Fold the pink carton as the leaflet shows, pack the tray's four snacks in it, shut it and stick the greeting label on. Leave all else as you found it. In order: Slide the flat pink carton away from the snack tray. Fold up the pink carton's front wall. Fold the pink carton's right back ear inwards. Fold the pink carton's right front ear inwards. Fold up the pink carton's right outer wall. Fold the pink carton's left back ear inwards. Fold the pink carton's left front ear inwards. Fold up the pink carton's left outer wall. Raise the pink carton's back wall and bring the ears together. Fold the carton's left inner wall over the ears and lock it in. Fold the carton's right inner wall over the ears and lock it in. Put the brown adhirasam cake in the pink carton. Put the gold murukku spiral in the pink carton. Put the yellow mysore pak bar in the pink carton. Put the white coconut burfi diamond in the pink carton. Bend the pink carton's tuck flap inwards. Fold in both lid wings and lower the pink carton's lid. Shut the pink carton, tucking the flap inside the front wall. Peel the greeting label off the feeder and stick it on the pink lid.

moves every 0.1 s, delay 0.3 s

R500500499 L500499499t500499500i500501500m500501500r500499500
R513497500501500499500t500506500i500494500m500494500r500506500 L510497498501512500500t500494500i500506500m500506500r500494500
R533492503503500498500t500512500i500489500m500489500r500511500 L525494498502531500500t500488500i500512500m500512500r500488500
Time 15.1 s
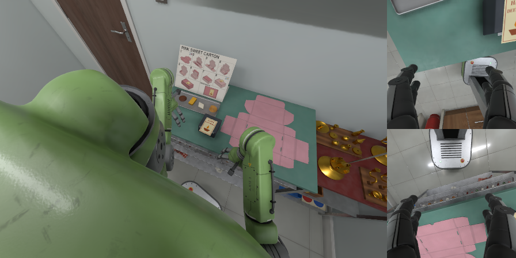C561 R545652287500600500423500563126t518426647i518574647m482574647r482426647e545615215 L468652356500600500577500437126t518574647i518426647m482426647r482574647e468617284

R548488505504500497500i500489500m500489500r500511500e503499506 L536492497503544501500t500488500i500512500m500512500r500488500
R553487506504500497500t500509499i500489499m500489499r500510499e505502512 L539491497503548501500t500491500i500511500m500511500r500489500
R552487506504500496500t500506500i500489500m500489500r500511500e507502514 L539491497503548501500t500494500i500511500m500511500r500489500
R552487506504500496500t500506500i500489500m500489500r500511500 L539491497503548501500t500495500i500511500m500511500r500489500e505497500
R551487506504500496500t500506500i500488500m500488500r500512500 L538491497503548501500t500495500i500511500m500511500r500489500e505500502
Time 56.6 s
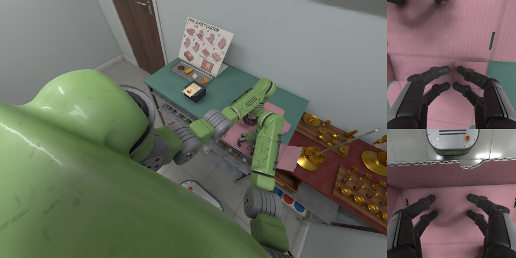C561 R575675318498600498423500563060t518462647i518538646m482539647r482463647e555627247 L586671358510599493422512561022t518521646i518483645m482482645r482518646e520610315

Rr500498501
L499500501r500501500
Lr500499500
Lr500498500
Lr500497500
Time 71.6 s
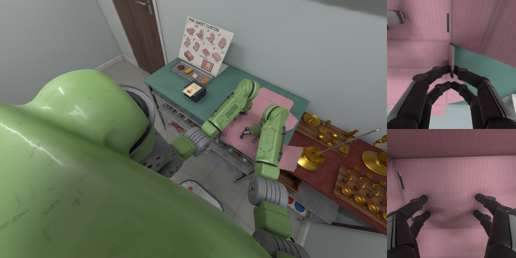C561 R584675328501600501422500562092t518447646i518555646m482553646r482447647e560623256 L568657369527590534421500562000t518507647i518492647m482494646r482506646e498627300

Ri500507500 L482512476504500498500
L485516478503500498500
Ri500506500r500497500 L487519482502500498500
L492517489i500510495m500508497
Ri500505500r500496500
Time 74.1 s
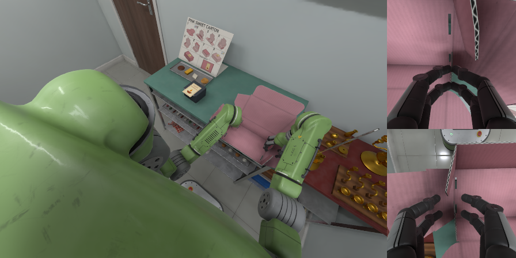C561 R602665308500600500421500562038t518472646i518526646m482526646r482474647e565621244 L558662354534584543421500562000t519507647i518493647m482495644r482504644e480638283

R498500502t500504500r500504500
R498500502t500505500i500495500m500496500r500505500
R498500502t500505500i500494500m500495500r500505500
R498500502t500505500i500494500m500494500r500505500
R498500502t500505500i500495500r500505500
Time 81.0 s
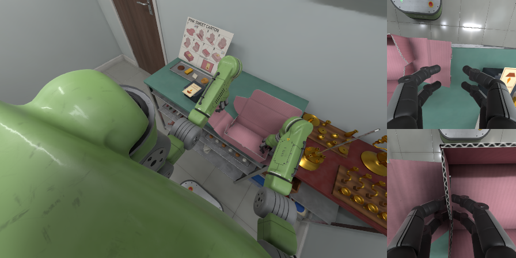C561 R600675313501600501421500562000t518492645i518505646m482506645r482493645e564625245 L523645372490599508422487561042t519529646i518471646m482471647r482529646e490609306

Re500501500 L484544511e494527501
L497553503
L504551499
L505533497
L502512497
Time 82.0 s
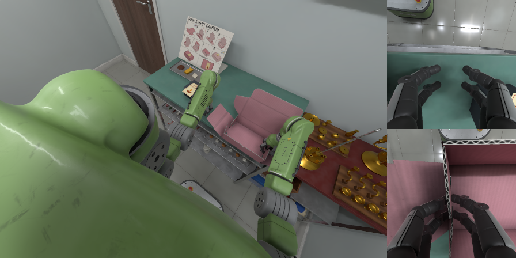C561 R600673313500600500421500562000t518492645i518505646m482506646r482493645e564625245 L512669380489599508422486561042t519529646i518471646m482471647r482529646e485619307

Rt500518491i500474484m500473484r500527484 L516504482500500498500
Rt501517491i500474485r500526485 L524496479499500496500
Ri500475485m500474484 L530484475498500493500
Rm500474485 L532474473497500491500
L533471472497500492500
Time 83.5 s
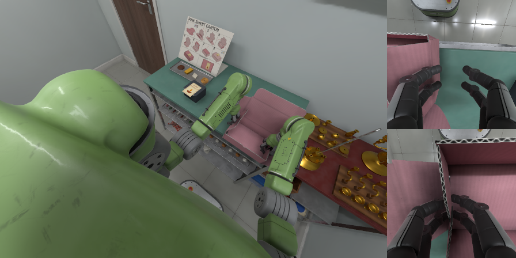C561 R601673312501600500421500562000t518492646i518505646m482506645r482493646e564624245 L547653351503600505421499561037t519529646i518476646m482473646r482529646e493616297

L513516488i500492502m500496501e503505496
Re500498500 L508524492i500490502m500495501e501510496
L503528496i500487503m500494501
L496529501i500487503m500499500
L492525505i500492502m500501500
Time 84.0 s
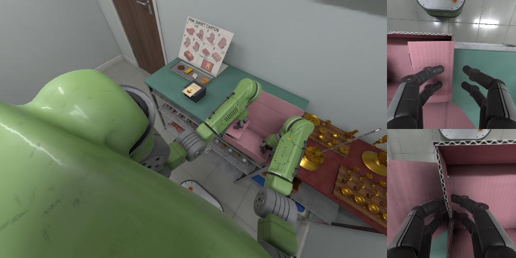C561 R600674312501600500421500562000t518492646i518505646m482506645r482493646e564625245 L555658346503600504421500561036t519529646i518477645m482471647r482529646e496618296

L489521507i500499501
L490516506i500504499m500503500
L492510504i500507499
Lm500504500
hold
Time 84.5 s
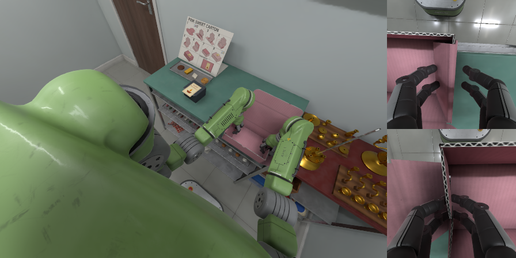C561 R600674312501600501421500562000t518492646i518505646m482506645r482493645e563624245 L552669347504600504421501561048t519529646i518465648m482468647r482529646e493624295

Ri501477487m501475486r501525486 L499501500t500498500i500501499m500501500r500498500
Lt500496500m500499500r500495500
hold
L500500499t500496500r500495500
Lt500496500i500500501r500495500
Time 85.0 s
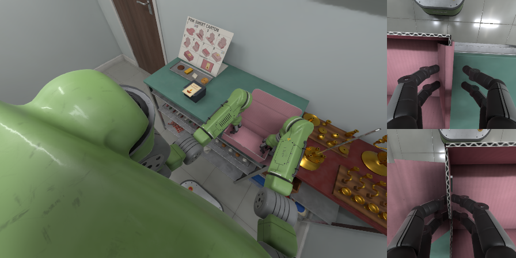C561 R600674312501600501421500562000t518492646i518505646m482506645r482493645e563624245 L551670348504600504421500561042t519527646i518469646m482469647r482527646e493624295

Lt500496500r500495500
Lt500496500r500495500
Lt500496500i500501500r500495500
Lt500496500r500495500
Lt500496500r500495500
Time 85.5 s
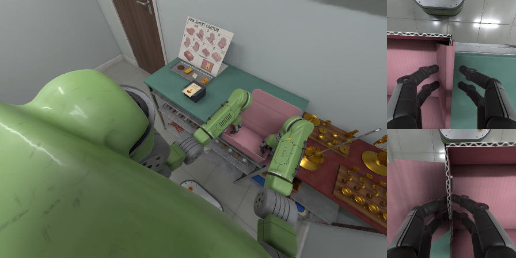C561 R600674312501600501421500562000t518492646i518505646m482506645r482493645e563624245 L552670348504600504421500561037t519520646i518468647m482468647r482519646e493624295

Lt500496500r500495500
Lt500496500r500495500
Lt500496500r500495500
Lt500496500r500495500
Lt500496500r500495500
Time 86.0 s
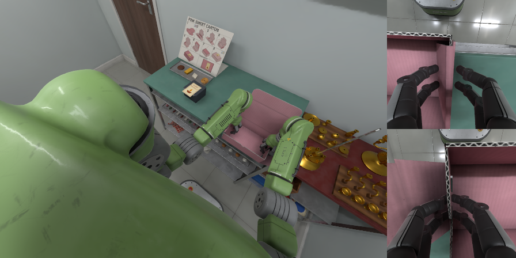C561 R600674312501600501421500562000t518492646i518505646m482506645r482493645e563624245 L552670348504600504421500561031t519515646i518468647m482468647r482513647e493624295

Lt500496500r500495500
Lt500496501r500495500
Lt500496501r500499500
Lt500496500
Lt500496498i500508499m500507499r500492497
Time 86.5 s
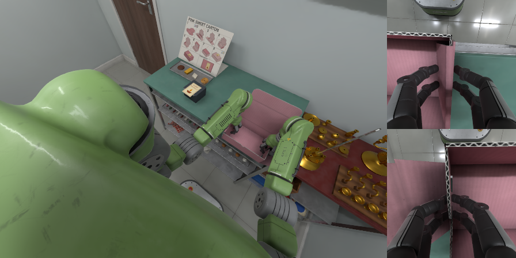C561 R600674312501600501421500562000t518492646i518505646m482506645r482493645e563624245 L552670348504600504421500561025t519509646i518468647m482468647r482508647e493624295

Lt500490494i500519495m500518495r500482491
Lt500484490i500528491m500527491r500474485
Lt500485491i500526491m500526491r500475485
Li500523492m500522493
Rt500516492i501477487m501475485r501526485 Lt500489494i500516495m500516495r500480488
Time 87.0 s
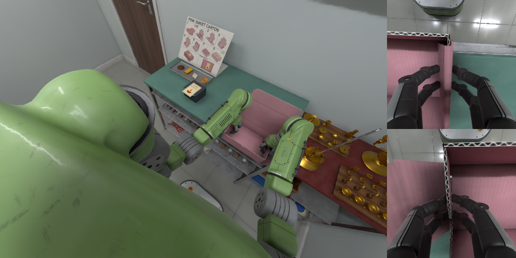C561 R600674312501600500421500562000t518492646i518505646m482506645r482493645e564624245 L551670348503600504421500561015t519504645i518473646m482473645r482504646e493624295

L501500498t500491495m500514496r500482489
hold
L501499498500501500500
L501499498
hold
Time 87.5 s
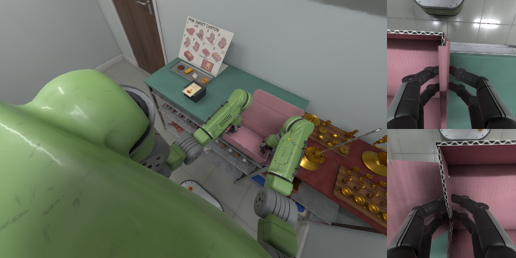C561 R600674312500600500421500562000t518492646i518505646m482506646r482493645e564624245 L551671348503600504421500561004t519500643i518480644m482480644r482499643e493624295

L501500498
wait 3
L501499498
hold
L501500498
L501503498
L501505499
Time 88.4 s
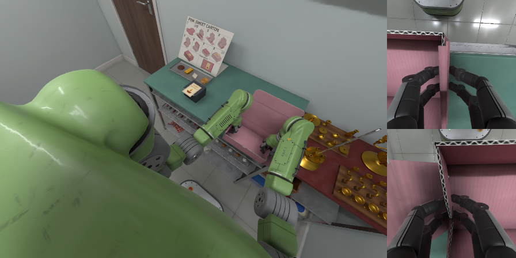C561 R600674312501600500421500562000t518492646i518505646m482506646r482493645e564624245 L552671348503600504421500561004t519500643i518480644m482480644r482500644e493624295

Ri501477487m501475485r501526485 L501507499
Ri501477487m501475485r501526485 L501510499
Ri501477487m501475485r501526485 L501513498
Ri501477487m501475485r501526485 L500515498i500515495m500516495
Ri501477487m501475485r501526485
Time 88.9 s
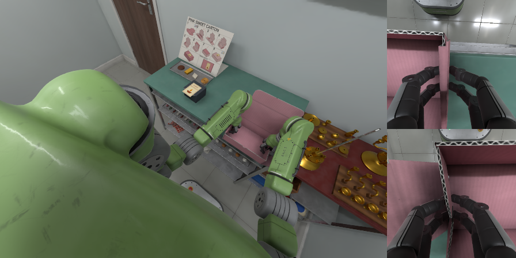C561 R601674313501600500421500562000t518492646i518505646m482506646r482493645e564624246 L553672348504600505421500562004t519500643i518481644m482480644r482499643e494625296

Ri501477487m501475485r501526485
Ri501477487m501475485r501526485
Ri501477487m501475485r501526485 L500514498
Ri501477487m501475485r501526485 Lt500489494i500519493m500519493r500479487
Ri501477487m501475485r501526485 L500514499t500487492i500522491m500522491r500476484
Ri501477488m501475485r501526485 L499514499
Ri501477488m501475485r501526485 Lm500523491
Ri501477488m501475485r501526485
Ri501477487m501475485r501526485
Ri501477487m501475485r501526485
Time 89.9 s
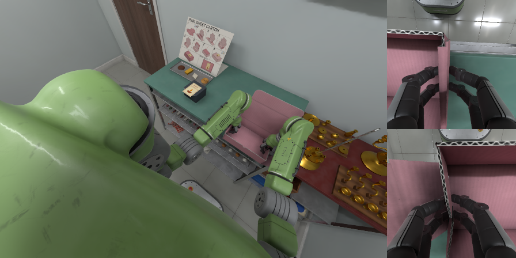C560 R601674313501600500421500562000t517492646i518505646m482506646r482493645e565624247 L553672349505600505421501562003t519500642i518481643m482480643r482499642e494626296

Ri501478487m501475485r501526485
Ri501478487m501475485r501526485
Ri501478487m501475485r501526485
Ri501478487m501475485r501526485
Ri502478487m501475485r501526484
Ri502478487m501475485r501526484
Rt499516492i502478488m501475485r501526485 Lt500488493i500521492m500521492r500477486
Ri502478488m501475485r501526485 L499515499t500489495i500518494m500519494r500479488
Ri502478488m501475485r501526485 L499516499t500491495i500517494m500517494r500481489
Ri502478487m501475485r501526484 Lt500491496i500515495m500516495r500482490
Ri502478487m501475485r501526484 Lt500492496m500515496r500483491
Ri502478487m501475485r501526484 L499516499i500514496m500514496
Rt500516492i501478488m501475485r501526485 Lt500493496i500513496r500484491
Ri501478488m501475485r501526485 Lt500493497r500484492
Ri501478488m501475485r501526485 Li500513497m500513497
Ri501478488m501475485r501526485 L499515499r500485493
Ri501478488m501475485r501526485
Ri501478488m501475485r501526485
Ri501478488m501475485r501526485
Ri501478488m501475485r501526485 Lt500495498i500511497m500512497r500487494
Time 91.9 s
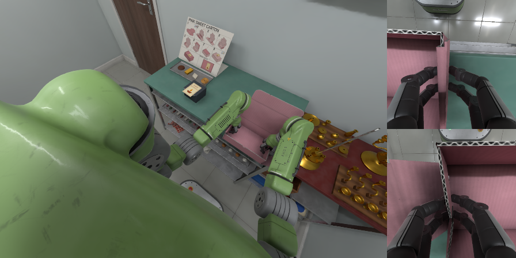C560 R601674313500600500421500562000t518492646i518505646m482506646r482493645e564624246 L552673349505600505421501562004t519500642i518480643m482479644r482499642e493626296

Ri501478488m501475485r501526485 L499513498t500497498i500509498m500509498r500490495
Ri501478488m501475485r501526485 L499515499t500498499i500507499m500507499r500491496
Ri501478488m501475485r501526485 Li500505499m500506499r500492497
Ri501478488m501475485r501526485 Lt500499500m500505499r500493497
Ri501478488m501475485r501526485 L498507498i500504500m500504499r500494498
Ri501478488m501475485r501526485 Li500503500
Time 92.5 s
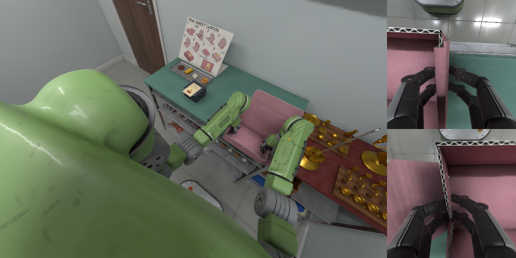C561 R600674313500600500421500562000t518492646i518505646m482506646r482493645e564624246 L552675349504600504421501561005t519500642i518479644m482478644r482499642e493626296

Ri501478488m501475485r501526485 Lt500499500m500503500r500494498
Ri501478488m501475485r501526485 Li500502501
Ri501478488m501475485r501526485
hold
Li500501501
hold
L500500500500500500500
hold
Li500502500r500494497
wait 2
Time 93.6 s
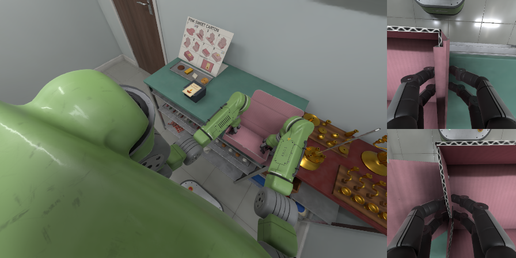C561 R600674312500600500421500562000t518492646i518505646m482506646r482493645e564624246 L552675348504600504421501561007t519501644i518478644m482478645r482499644e493626295

L500499499500500500500
Lm500503499
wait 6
Lr500495497
Lt500499500i500501500m500501500r500498499
Lt500501500i500499500m500499500r500501500
Lr500501500
Lt500502500i500498500m500498500r500502500
L499500500t500502500i500497500m500497500r500502500
Lt500504500i500496500m500496500r500503500
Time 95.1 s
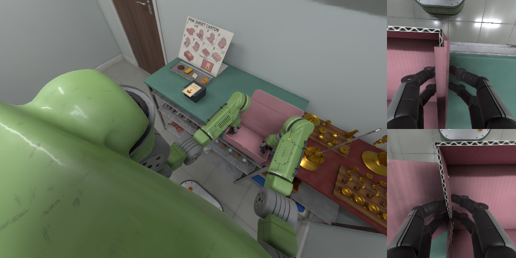C561 R600674312500600500421500562000t518492646i518505646m482506646r482493645e564624245 L552675348504600504421501561009t519502644i518478645m482477645r482501644e493626295

Li500498500m500498500r500503500
Lt500505500m500500501r500505500
Lm500502500
Lm500504500
Lm500505499
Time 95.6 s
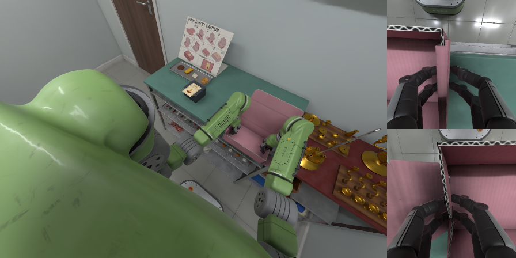C561 R600674312500600500421500562000t518492646i518505646m482506646r482493645e564624245 L552675348504600504421501561016t519507644i518474645m482473645r482505644e493626295

Lm500505499
Lm500505500
hold
Li500501500m500504500
hold
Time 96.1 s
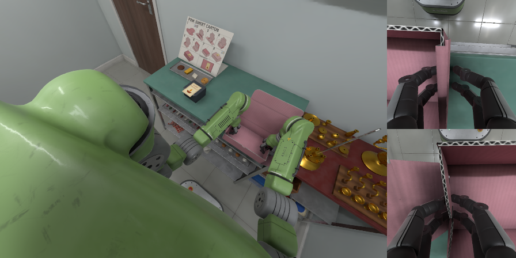C561 R600674312500600500421500562000t517492646i518505646m482506646r482493645e564624245 L552675348504600504421501561019t519510644i518474645m482479645r482508644e493626295

L499499499i500502500m500504499
L498499499500501501500i500503500
Li500504500m500504499
Li500505500
Li500505500
Li500505500
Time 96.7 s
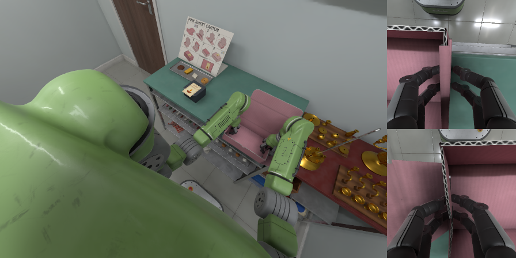C561 R600674312500600500421500562000t517492646i518505646m482506646r482493645e564624245 L552675348504600504421500562017t519510644i518477645m482481645r482508644e493626295

L500496499i500504500
L501487497i500504500
L502478496
L504471495m500501500
L504472496502500498500r500499500
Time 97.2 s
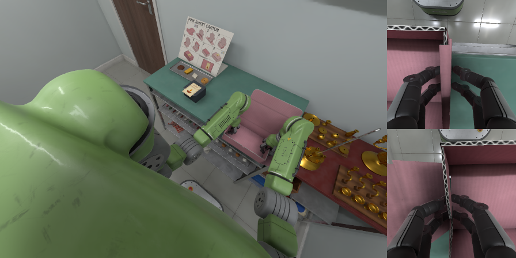C561 R600674312500600500421500562000t517492646i518505646m482506646r482493645e564624245 L552673348503600504421500562011t519510644i518483645m482483645r482508644e493625295

R500501499 L502482498507499494500r500498500
L500493499512498489500r500497500
L499498499513497487500t500499500
L499498499513497486500r500497499
L499498499514496486500r500497499
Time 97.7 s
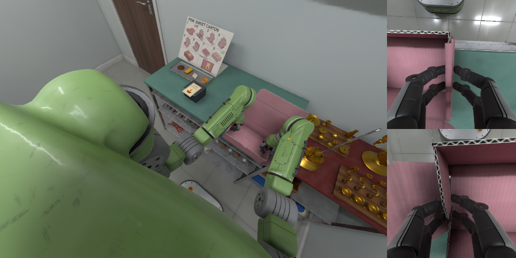C561 R600674312500600500421500562000t517492646i518505646m482506645r482493645e564624245 L553663347512598513421501561009t519510644i518485645m482483645r482509645e490626291

L500499499514496486500
L500498500514497487500t500498500r500497499
L499498500514497487500m500501500
L499499499514496486500
L499499499514496486500t500497499r500501499
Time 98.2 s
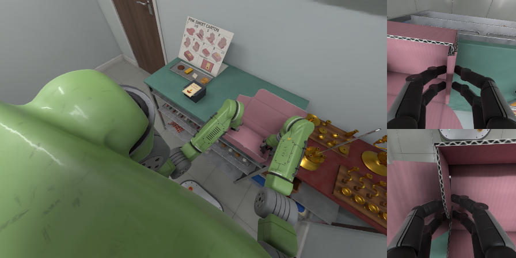C561 R600674312500600500421500562000t517492646i518505646m482506645r482493645e564624246 L554661348532587537418506557010t519511645i518485645m482483645r482507645e477635280

L500499500514497486500m500503499r500502500
L500499500514497486500
L500499500514497486500m500505498
Rt501516492r500527484 L500498500512497488500t499496498m500506498
L499499499507498492500m500507498
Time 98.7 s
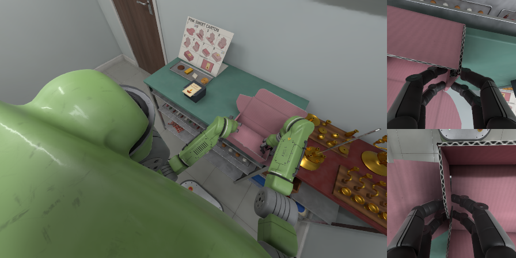C561 R600674313500600500421500562000t517492646i518505646m482506645r482493645e564624246 L554661349546568557417512554010t519511645i518485645m482481646r482507644e463640269

L500499499m500508497
Lt500495497
L500499500t500501501i500500502m500501500r500503502
Lt500502501i500501502m500499501
Lt500503502
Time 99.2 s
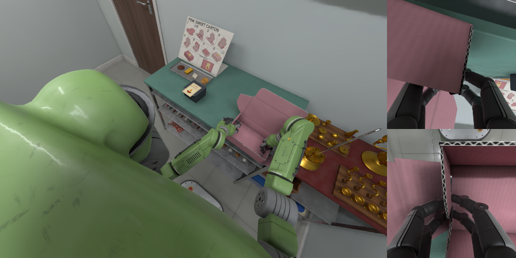C561 R600674313500600500421500562000t518492646i518505646m482506645r482493645e564624246 L554660349553553566417516553011t518511645i518485645m482481646r482508644e458641266

Li500504501m500498501
Lt500498499i500502499m500502499r500499499
Lt500494497i500506497m500508497r500494497
Lt500490496i500510495m500513496r500489495
Li500510495m500512496r500489495
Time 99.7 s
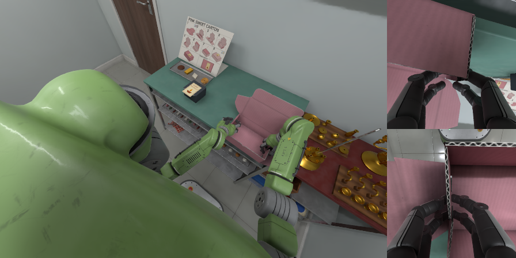C561 R600674313500600500421500562000t518492646i518505646m482506645r482493645e564624246 L554660349553553566417516553012t518515647i518487647m482480647r482510646e458641266

Lt500492497i500508497r500492497
Lt500492497i500509497
hold
hold
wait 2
L500500499
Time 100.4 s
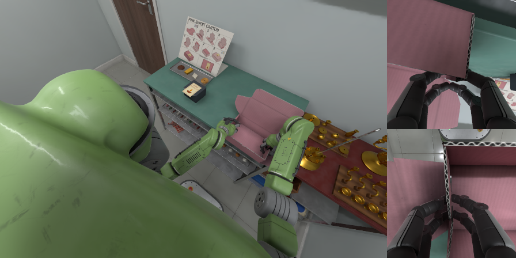C561 R600674313500600500421500562000t518492646i518505646m482506645r482493645e564624246 L554660349553553566417516553006t518512646i518491645m482490644r482502643e458641266

L500504499
L500507499
L500510499
L500513499
L500513499
L500515499
L500516499
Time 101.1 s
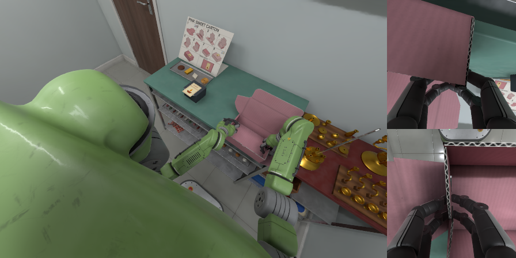C561 R601674313501600500421500562000t518492646i518505646m482506645r482493645e564624246 L555662349553552567417516553005t518512646i518491645m482489644r482502643e458641266

L499518499
L499520499
L499522499
L499524499
L499525499
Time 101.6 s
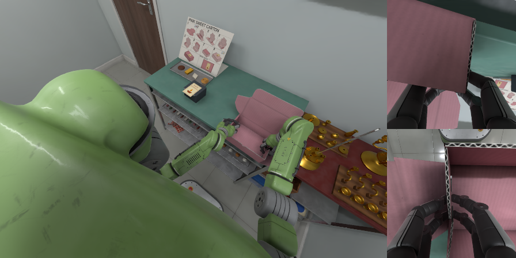C560 R601674313501600500421500562000t518492646i518505646m482506645r482493645e565624247 L555662350554550568417517554005t518512646i518491644m482489643r482501642e458641266

hold
hold
hold
L499519499t501495498i500505498m500504499r500498499
L499513499t500499500i500501500m500501500r500499500
L499507499t500501500i500499500m500499500r500501500
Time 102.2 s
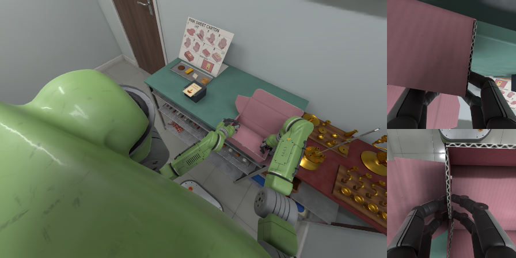C560 R601674313501600500421500562000t518492646i518505646m482506645r482493645e565624247 L555663350555549568417517554005t518512646i518491644m482488643r482501642e458642267

L499502499t500501500i500498500m500498500r500502500
L499496499t500502500i500498500m500497501r500503501
L499491499498500502500t500502500i500498500m500497500r500504501
L499491499495501506500t500506500i500493501m500494502r500512503
L499496499490503510500i500492501m500493502r500514503
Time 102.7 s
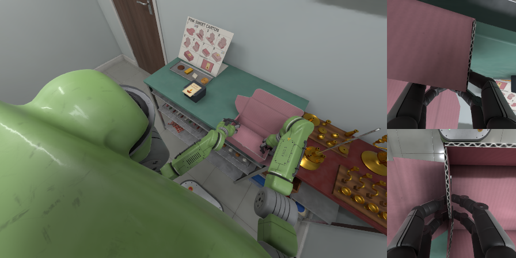C561 R600674313500600500421500562000t518492646i518505646m482506645r482493645e564624246 L554662349553553567417516553009t518515646i518489645m482486643r482502642e457641266

L500500499487504513500t501504500i500492501r500513503
L500500499486503514500i500495501m500498502r500509502
L500500498486503514500
L500500499486503514500m500500501r500503501
L500501499486504514500
